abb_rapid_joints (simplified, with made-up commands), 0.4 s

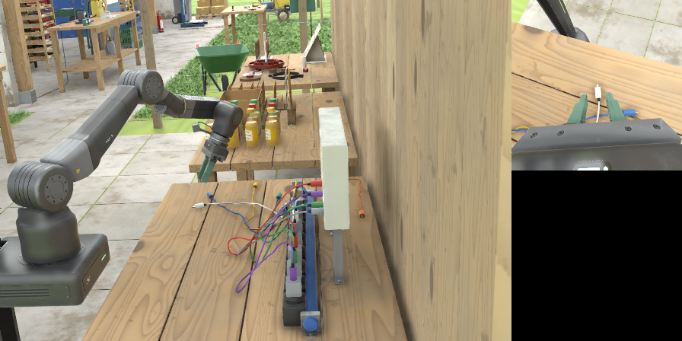R joints -61 73 31 16 100 -143, 369 560 105, -43 -23 -87, -41 91 -4, 33. Torso joints 503. Base. Camera 742 -1509 794, -9 95 -31, 100 7 -7
MoveAbsJ [-61.3,73.1,31.4,15.8,100.3,-142.7], v10, fine, tool0;
g_MoveTo 33.3;
Set_torso [503.4];
Set_base [0.0,0.0,0.0];

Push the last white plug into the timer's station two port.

MoveAbsJ [-60.7,75.4,30.6,17.4,99.4,-145.6], v80, fine, tool0;
